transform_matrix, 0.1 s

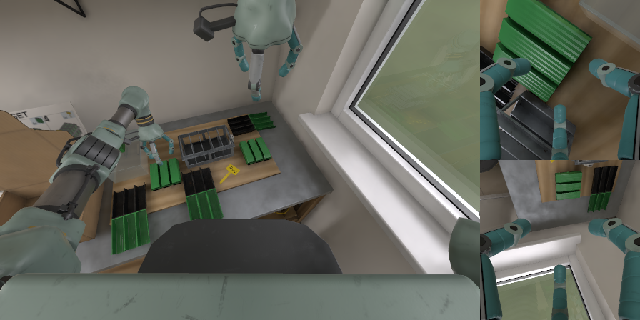R 446 -41 488, 28 -8 -96, 93 -24 29, 75, tips 0 -46 147, 39 22 147, -39 23 147. L 550 339 77, -34 -11 -93, 16 97 -17, 75, tips 0 46 147, 40 -23 147, -39 -23 147. Base. Head 0 54. Camera 100 2 678, 58 0 -81, 0 -100 0
right matrix: 0.256 0.926 0.277 0.446 0.967 -0.244 -0.078 -0.041 -0.005 0.288 -0.958 0.488; gripper: 0.075; thumb: 0.000 -0.046 0.147; index: 0.039 0.022 0.147; middle: -0.039 0.023 0.147
left matrix: -0.927 0.162 -0.337 0.550 0.210 0.972 -0.111 0.339 0.310 -0.173 -0.935 0.077; gripper: 0.075; thumb: 0.000 0.046 0.147; index: 0.040 -0.023 0.147; middle: -0.039 -0.023 0.147
base: 0.000 0.000 0.000
head: 0.002 0.943

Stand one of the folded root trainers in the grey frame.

right matrix: 0.256 0.926 0.277 0.445 0.967 -0.244 -0.077 -0.041 -0.004 0.288 -0.958 0.488; middle: -0.040 0.022 0.147
left matrix: -0.916 0.155 -0.371 0.549 0.216 0.968 -0.128 0.339 0.339 -0.197 -0.920 0.056; gripper: 0.076; middle: -0.040 -0.023 0.147
head: 0.001 0.942
